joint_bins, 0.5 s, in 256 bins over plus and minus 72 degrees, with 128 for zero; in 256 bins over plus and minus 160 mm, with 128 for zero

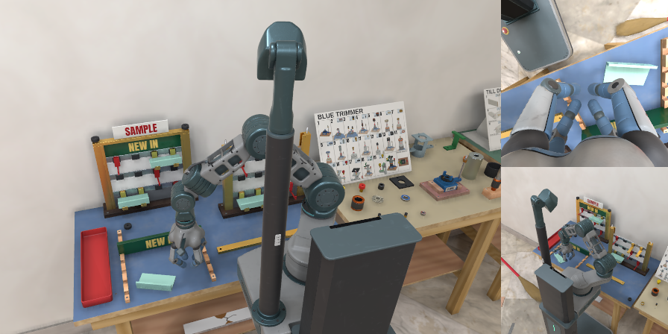R joints 31 -113 38 99 2 43 54, 269 321 102, 2 0 -100, 90 44 2, 26, tips 0 -22 157, 22 0 158, 0 22 157, -22 0 157. Torso joints 593. Base. Camera -700 415 1096, 80 -24 -55, -28 -96 2

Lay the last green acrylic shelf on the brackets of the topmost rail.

103 148 151 95 125 138 139 41 128 128 128 128 128 128 128 128 128 128 128 128 127 128 128 128
